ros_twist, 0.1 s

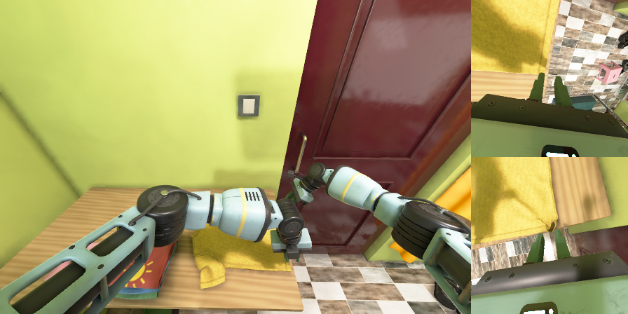R 579 -231 69, 3 50 -87, 100 -5 0, 22. L 352 -189 68, -5 -24 -97, -8 -97 25, 21. Base. Head 0 33. Camera 95 0 635, 84 0 -54, 0 -100 0

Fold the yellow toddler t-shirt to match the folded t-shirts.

right_twist: {linear: {x: 0.000, y: 0.000, z: 0.000}, angular: {x: 0.00, y: 0.00, z: 0.00}}
right_gripper: {position: 0.022}
left_twist: {linear: {x: 0.000, y: 0.000, z: 0.000}, angular: {x: 0.00, y: 0.00, z: 0.00}}
left_gripper: {position: 0.021}
cmd_vel: {linear: {x: 0.000, y: 0.000}, angular: {z: 0.00}}
head: {pan: 0.00, tilt: 0.00}
